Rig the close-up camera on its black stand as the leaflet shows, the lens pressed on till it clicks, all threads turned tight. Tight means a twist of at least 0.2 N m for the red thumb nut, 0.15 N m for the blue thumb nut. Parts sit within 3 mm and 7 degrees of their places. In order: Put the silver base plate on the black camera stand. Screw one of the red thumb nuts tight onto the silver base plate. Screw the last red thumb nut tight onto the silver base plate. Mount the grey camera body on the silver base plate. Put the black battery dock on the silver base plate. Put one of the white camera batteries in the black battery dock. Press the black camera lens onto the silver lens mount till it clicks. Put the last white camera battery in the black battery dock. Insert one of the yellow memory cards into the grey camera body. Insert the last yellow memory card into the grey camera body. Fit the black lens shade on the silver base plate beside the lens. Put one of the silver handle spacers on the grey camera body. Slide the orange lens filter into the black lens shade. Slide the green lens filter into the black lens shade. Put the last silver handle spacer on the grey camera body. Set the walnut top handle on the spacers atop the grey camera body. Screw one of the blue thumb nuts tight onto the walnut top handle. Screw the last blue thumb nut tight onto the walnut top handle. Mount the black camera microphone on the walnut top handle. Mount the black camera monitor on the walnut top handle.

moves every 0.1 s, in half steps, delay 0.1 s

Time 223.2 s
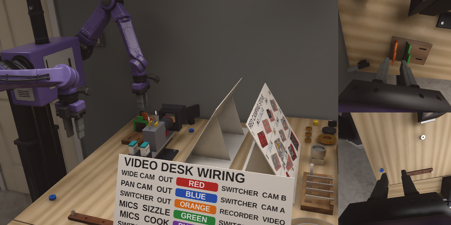C522 R403635526500600499591500460036e320573512 L453661653500600500456500410030e426535689

L500510500
hold
hold
hold
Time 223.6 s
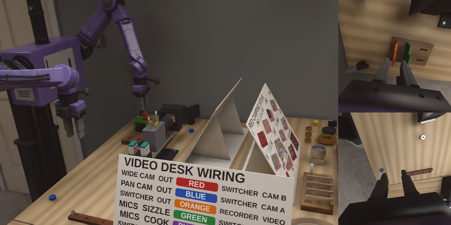C522 R402635526500600499591500460036e320573512 L453662653501600500456500410030e427536689

L502518501
L502536501
L500550503502500501500
L502552501
L500544500
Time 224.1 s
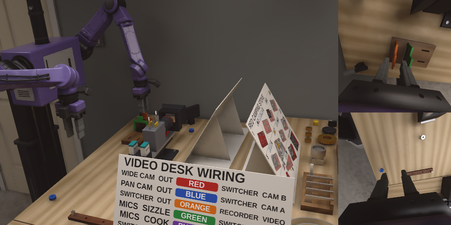C522 R402635526500600499591500460036e320573512 L453668653500600500456500410030e430540685

L500534500
hold
L499508502
hold
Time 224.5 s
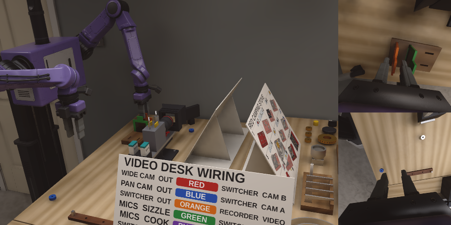C522 R403635526500600499591500460036e320573512 L453673653500600501456501410030e432542683

hold
hold
L500500500500500500470
hold
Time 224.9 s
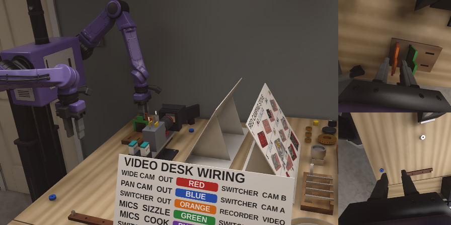C522 R403635526500600499591500460036e320573512 L453673653500600501456501410027e432543683

hold
hold
L500496500
L500482500
L500460500
